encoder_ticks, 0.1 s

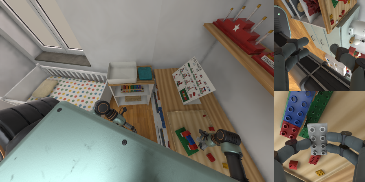R joints -13 30 99 29 -85 21, 347 -388 103, 0 0 -100, 96 -28 0, 25, tips 0 -23 130, 12 19 131, -12 19 131. L joints -38 15 139 59 -94 103, 192 93 272, -10 -72 -68, -3 -68 73, 39, tips 0 29 146, 12 -28 147, -12 -28 147. Torso joints 920. Base. Camera 115 27 868, 50 21 -84, 39 -92 0
1895,2389,3180,2377,1083,2285,25,0,-23,130,12,19,131,-12,19,131,1617,2214,3629,2715,976,3220,39,0,29,146,12,-28,147,-12,-28,147,920,0,0,2048

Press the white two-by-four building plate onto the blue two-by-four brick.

1876,2351,3251,2338,1033,2492,10,0,-15,126,12,13,128,-12,13,128,1617,2215,3629,2716,977,3220,39,0,29,146,12,-28,146,-12,-28,146,920,0,0,2048
